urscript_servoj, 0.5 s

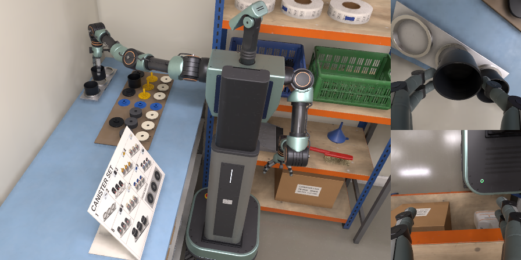R joints -42 5 106 4 -63 -88, 149 -259 555, 0 0 -100, 0 100 0, 126, tips 0 -75 146, 12 74 147, -12 74 147. L joints 49 67 34 32 -99 -25, 351 818 962, -6 11 -99, -88 -47 0, 70, tips 0 48 145, 12 -39 147, -12 -40 147. Torso joints 662. Base. Camera -1305 20 2070, 75 10 -66, 17 -99 3
servoj([-0.7376, 0.0890, 1.8503, 0.0773, -1.1068, -1.5445]) # right
rq_move(0) # right
set_thumb([0.000, -0.075, 0.146]) # right
set_index([0.012, 0.074, 0.147]) # right
set_middle([-0.012, 0.074, 0.147]) # right
servoj([0.8547, 1.1744, 0.5922, 0.5514, -1.7294, -0.4293]) # left
rq_move(113) # left
set_thumb([0.000, 0.048, 0.145]) # left
set_index([0.012, -0.039, 0.147]) # left
set_middle([-0.012, -0.040, 0.147]) # left
set_torso([0.662])
set_base([0.000, 0.000, 0.0000])

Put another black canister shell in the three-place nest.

servoj([-0.7344, 0.0885, 1.8446, 0.0774, -1.1037, -1.5454]) # right
servoj([0.7561, 1.1604, 0.6932, 0.5349, -1.7076, -0.3535]) # left
rq_move(143) # left
set_thumb([0.000, 0.044, 0.145]) # left
set_index([0.012, -0.034, 0.146]) # left
set_middle([-0.012, -0.038, 0.146]) # left
set_base([0.000, 0.000, -0.0001])
